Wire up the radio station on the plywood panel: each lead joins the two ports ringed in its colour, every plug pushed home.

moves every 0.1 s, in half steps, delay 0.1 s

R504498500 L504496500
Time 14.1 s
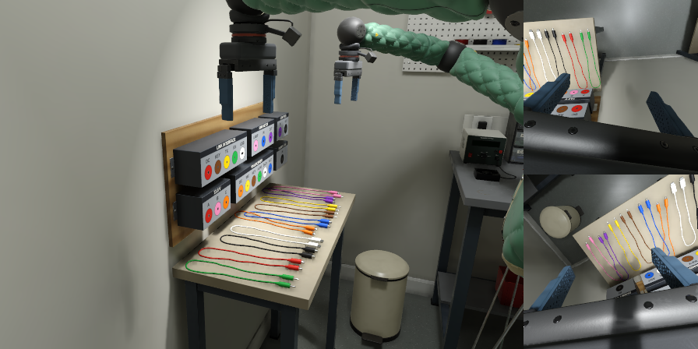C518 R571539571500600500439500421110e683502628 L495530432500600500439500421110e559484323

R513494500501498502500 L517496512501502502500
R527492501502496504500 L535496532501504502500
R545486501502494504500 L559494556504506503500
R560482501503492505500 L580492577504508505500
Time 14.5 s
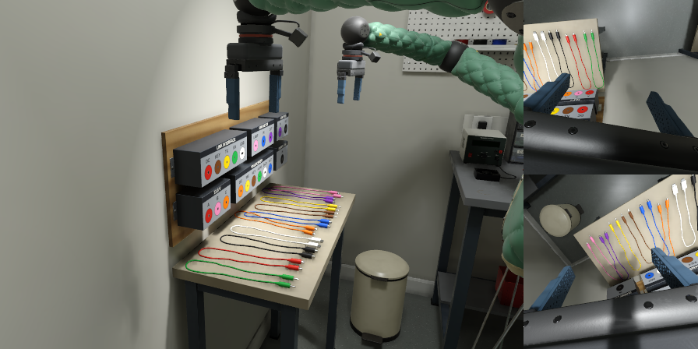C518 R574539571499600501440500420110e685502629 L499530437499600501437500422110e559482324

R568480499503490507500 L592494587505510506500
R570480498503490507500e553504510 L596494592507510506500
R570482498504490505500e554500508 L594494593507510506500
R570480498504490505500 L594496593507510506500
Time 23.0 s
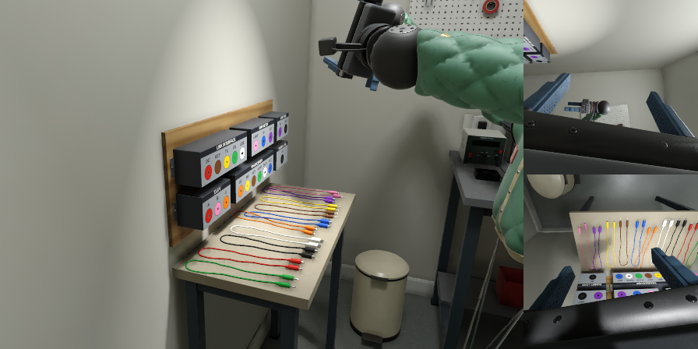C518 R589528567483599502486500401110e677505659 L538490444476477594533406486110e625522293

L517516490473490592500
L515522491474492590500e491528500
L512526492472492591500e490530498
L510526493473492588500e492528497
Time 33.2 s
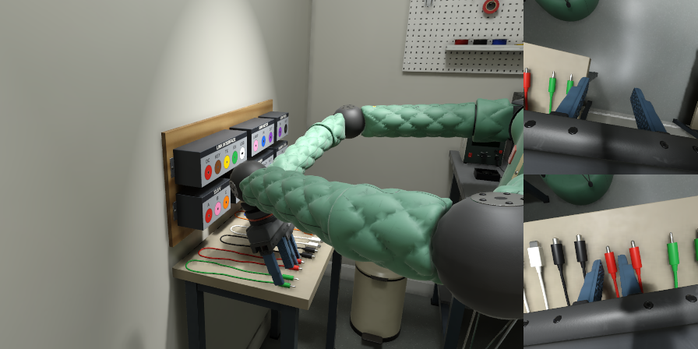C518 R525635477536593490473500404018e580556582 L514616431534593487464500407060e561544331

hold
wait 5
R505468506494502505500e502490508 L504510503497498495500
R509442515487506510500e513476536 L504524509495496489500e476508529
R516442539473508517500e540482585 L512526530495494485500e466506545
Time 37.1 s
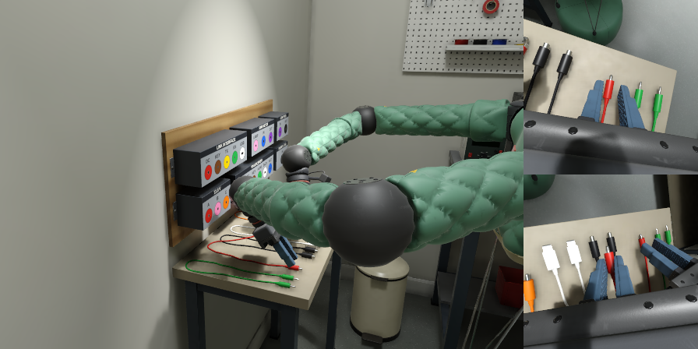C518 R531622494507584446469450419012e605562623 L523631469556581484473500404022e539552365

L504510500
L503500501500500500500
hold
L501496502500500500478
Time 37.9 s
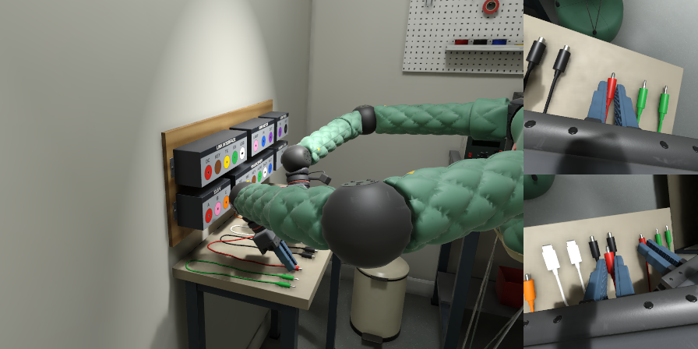C518 R531622494507584446469450419012e605561622 L523634469557581484473500404012e539553365

hold
R503486501500502504500 L503468501503500512500
R503474501502504508500 L502438499507500523500
R507450501503506507500 L499406487509500529500
R509432500505506506500e496488497 L494390474508500527500e523450454
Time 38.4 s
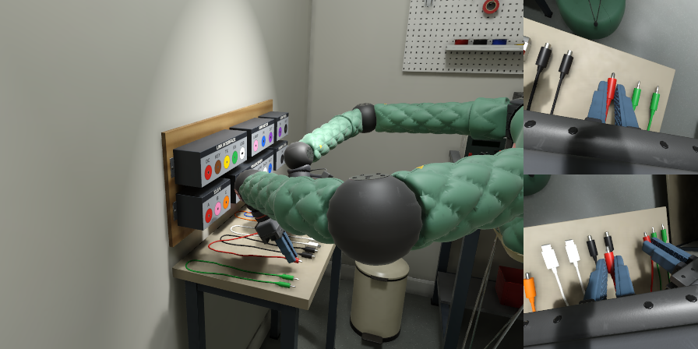C518 R531619494503584446469450419012e605559623 L523626468547587486473500404012e540549362

R508416498506504504500e495454498 L490384460506500522500e525450455
R508410498507502501500e486430493 L485386454503500516500e526458457
R506404499512502497500e482426480 L482388449502498510500e527466459
R507402497515506489500e479428474 L485388450503492505500e527468463
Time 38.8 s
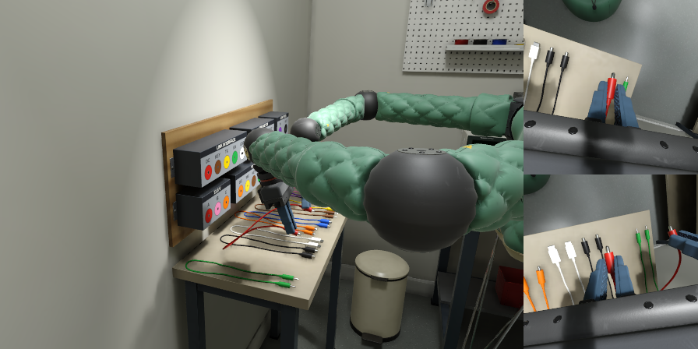C518 R533601493500587451468453418012e605547624 L520601459533594491473500404012e548538349

R505390497515522480500 L491382462501476502500e525466468
R506382499513538472500 L498376477500458500500e520468477
R507376497511550466500 L504376494498446496500e514470487
R504378494510558464500 L509382505498438496500e510470493
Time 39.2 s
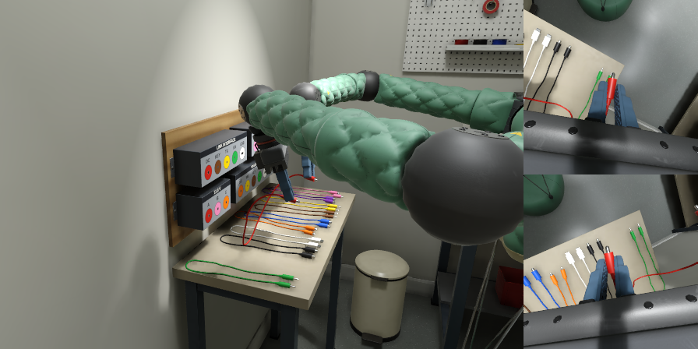C518 R533577493506591459445469423012e603528619 L518576452533594499495501400012e555530340

R503396492508566465500 L510400511500432496500e513476490
R503416492505570469500 L510420511502428495500e517482483
R505452496504572476500 L510452511504428494500e518496478
R504474500502574481500 L509474514504426494500e519504475
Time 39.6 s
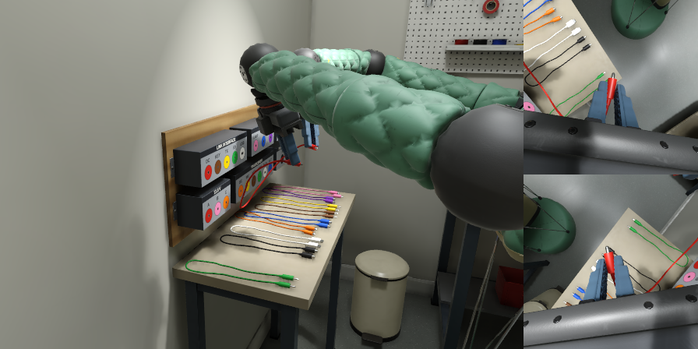C518 R534557491509591461409491459012e604510615 L519557454533593516545500411012e559524335

R504490500499574487500 L510492513504426494500e522510472
R503494501497576493500 L511496515505426496500e524510471
R503498501496578497500 L510496513505424497500e528506469
R504498500496578500500 L508496512505424497500
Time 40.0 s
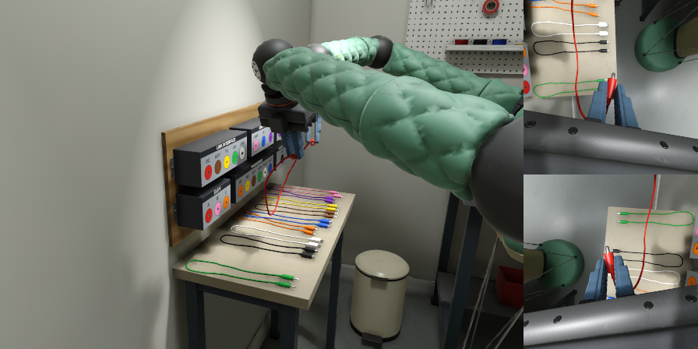C518 R534556491497591459400499506012e610498616 L520556456524591533581499442012e566525328

R504496500496576502500 L505498506506426499500
R502496504498580501500e524410458 L503498505506424499500
R501496506502578499500 L497496504509426500500
R499496512504578498500 L489498505510424502500
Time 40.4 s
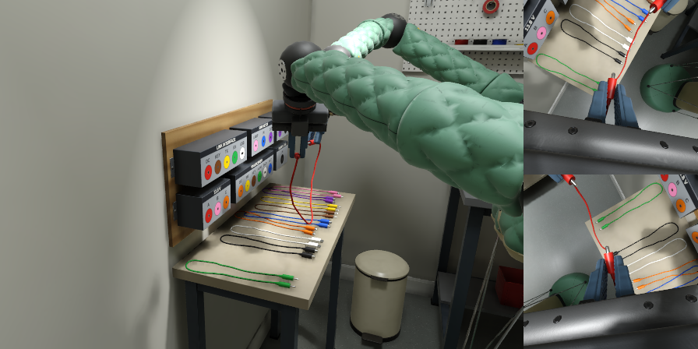C518 R534556491472590467425500566012e618480612 L521556458500589545600500501012e573527321

R498498519503578496500e514414423 L483498506510424502500e510498493
R495498527502580495500e510420418 L477498507511424504500e503492501
R493496532502578495500e504436419 L470504507510424506500e491492509
R489494534500578496500e497448419 L463516511509424509500e477490522
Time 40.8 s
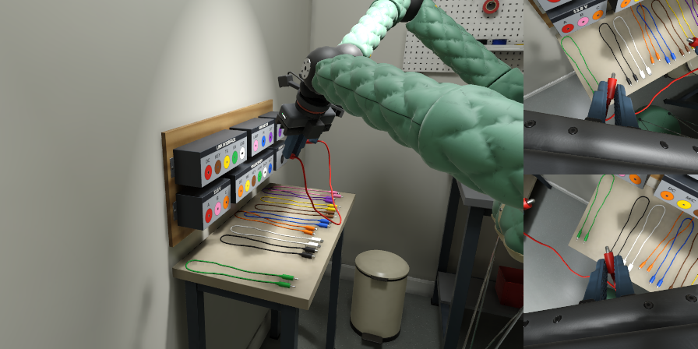C518 R532556495461592489473500596012e624460597 L516556458472585544584500554012e576526318

R482494537500578496500 L456532514508424507500e462488538
R475492536500576496500 L450546517506426508500
R470494530501552497500 L443566520503448505500
R463492524502530499500 L436584528501470502500
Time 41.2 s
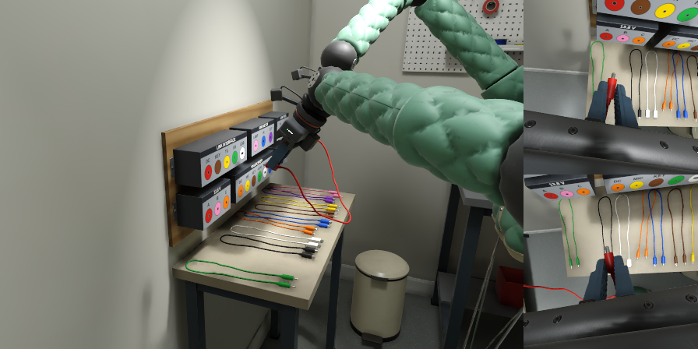C518 R527555502464593510528500596012e625449582 L506564461448581526544500590012e570524324

R461492521500514500500 L434596529500486500500e452518549
R463492515 L436598528e458518546
R467494515 L438598527
R471502514 L443590525
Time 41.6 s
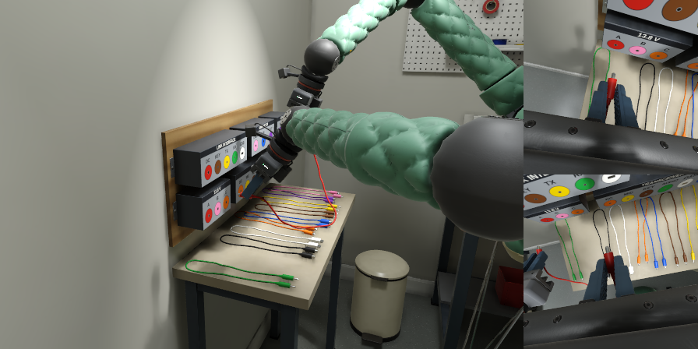C518 R518554506466593514537500593012e622450579 L491586467445581521536500593012e559526335

R475524512 L453574522
R481542511 L466552516
R490528507 L484526508e483510521
L496506502e492502511
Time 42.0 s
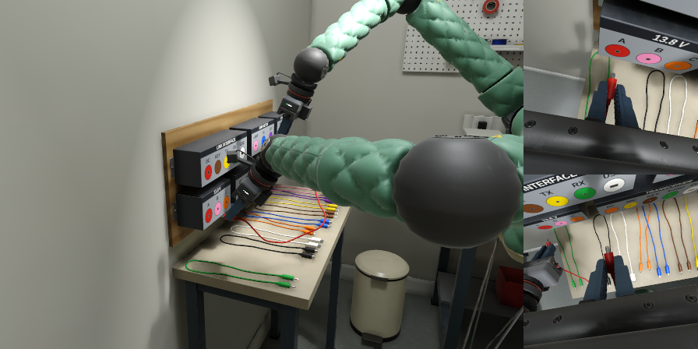C518 R513561508466593514536500593012e618455579 L481600471445581521536500593012e553532342

Le494502507
hold
hold
R501500502
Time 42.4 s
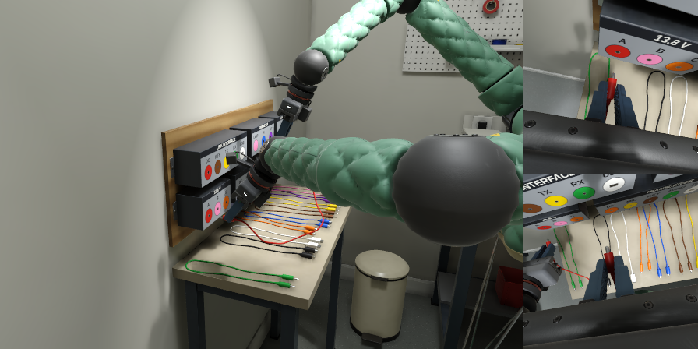C518 R513560508465593514536500593012e617455579 L481600471445581521536500593012e553532342

R501502502 L501500502
R501500502
L504496503
hold
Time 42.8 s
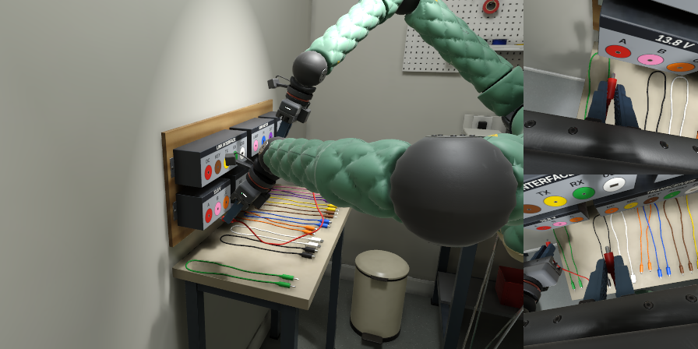C518 R512561508466593513536500593012e616455579 L480601471445581521536500593012e553532342

hold
hold
hold
hold
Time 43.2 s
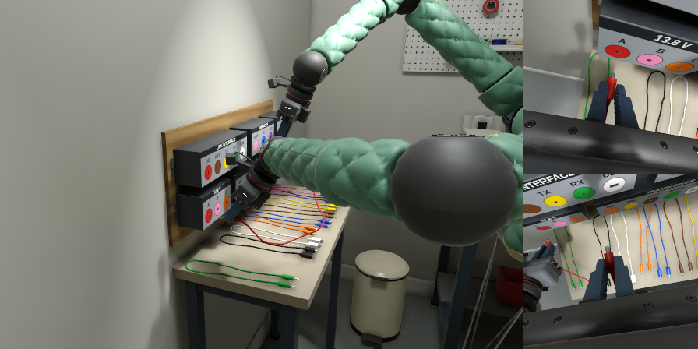C518 R512561508466593513536500593012e616455579 L481601471445581521536500593012e553532342

L489498505
L476498511
L473498513
L475496512499502503500
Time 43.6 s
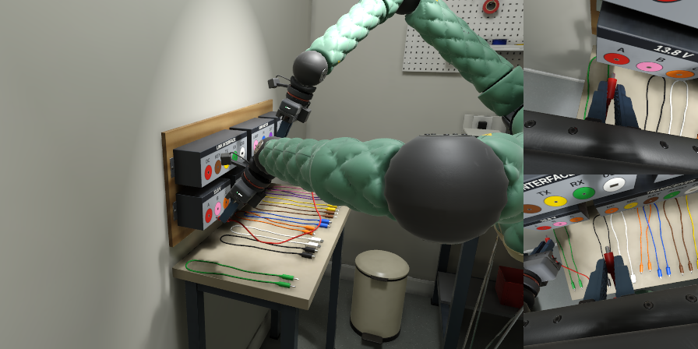C518 R512561508466593514536500593012e616455579 L477601472446581521536500593012e551532344

L480494509e486500522
L486494509e489496519
L490494507
L488496508
